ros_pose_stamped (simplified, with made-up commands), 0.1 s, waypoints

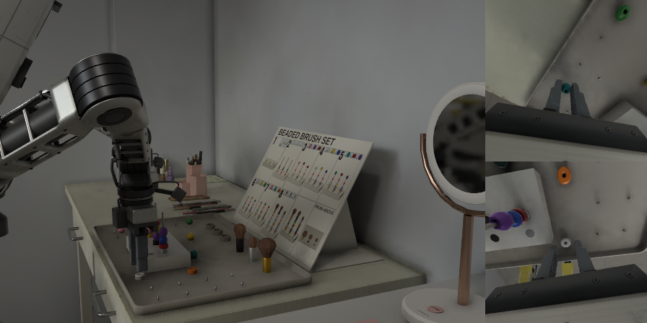R 328 -122 791, 0 0 -100, 19 -98 0, 31. L 370 224 793, 0 -1 -100, 47 -88 1, 17. Base. Camera 227 -1116 1147, 30 94 -16, 95 -30 0
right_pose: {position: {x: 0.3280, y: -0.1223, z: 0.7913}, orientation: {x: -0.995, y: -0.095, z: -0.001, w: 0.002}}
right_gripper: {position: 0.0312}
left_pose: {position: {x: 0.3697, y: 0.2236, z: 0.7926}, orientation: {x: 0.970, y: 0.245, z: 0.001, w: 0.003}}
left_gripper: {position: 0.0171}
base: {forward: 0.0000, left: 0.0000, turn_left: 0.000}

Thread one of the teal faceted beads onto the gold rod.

right_pose: {position: {x: 0.3275, y: -0.1226, z: 0.7913}, orientation: {x: -0.995, y: -0.095, z: -0.001, w: 0.002}}
left_pose: {position: {x: 0.3736, y: 0.1746, z: 0.8386}, orientation: {x: 0.984, y: 0.176, z: 0.002, w: 0.001}}
left_gripper: {position: 0.0111}
base: {forward: 0.0001, left: 0.0001, turn_left: 0.000}
